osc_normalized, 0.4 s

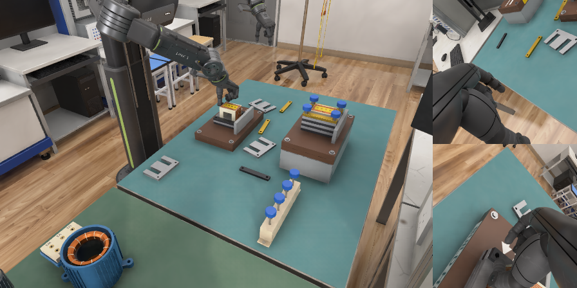R 496 -118 72, 6 -11 -99, 6 99 -11, 14, tips 14 21 91, 14 58 92, 5 37 62, -8 34 56, -18 33 50. L 454 290 182, 0 0 -100, -93 37 0, 47, tips 13 1 104, 13 -80 105, 5 -37 62, -8 -34 55, -18 -32 50. Base. Camera 1008 -978 617, -44 68 -58, 85 52 -3

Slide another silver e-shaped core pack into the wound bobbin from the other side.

[-0.019, 0.007, 0.127, -0.001, -0.002, 0.064, 0.65, 0.000, 0.000, 0.000, 0.000, 0.000, 0.000, 0.000, 0.000, 0.000, 0.000, 0.000, 0.000, 0.000, 0.000, 0.000, 0.000, 0.000, 0.000, 0.000, 0.000, 0.000, -0.15, 0.000, 0.000, 0.000, 0.000, 0.000, 0.000, 0.000, 0.000, 0.000, 0.000, 0.000, 0.000, 0.000, 0.000, 0.000, 0.000, 0.000, 0.000]
